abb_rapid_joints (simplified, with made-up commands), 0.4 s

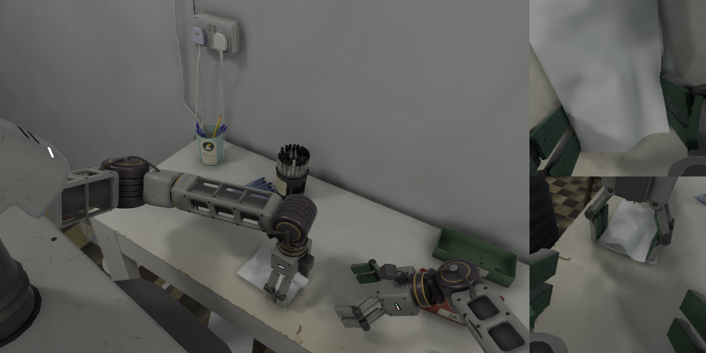R joints 85 58 -104 95 -38 61 -87, 523 -152 68, -22 76 -61, 97 23 -6, 112. L joints 62 22 -76 101 -118 97 -13, 492 -18 14, 5 1 -100, 100 6 5, 90. Torso joints 312. Camera 30 -288 770, 61 47 -63, 63 -77 4
T_ROB_R: MoveAbsJ [84.7,57.8,-104.0,95.2,-38.1,61.3,-87.4], v10, fine, tool0;
T_ROB_R: g_MoveTo 112.0;
T_ROB_L: MoveAbsJ [61.7,21.7,-76.3,100.9,-118.3,96.6,-12.6], v10, fine, tool0;
T_ROB_L: g_MoveTo 90.1;
Set_torso [311.9];

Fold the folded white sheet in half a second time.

T_ROB_L: MoveAbsJ [61.5,20.8,-75.3,98.0,-114.9,97.4,-14.6], v30, fine, tool0;
T_ROB_L: g_MoveTo 90.0;
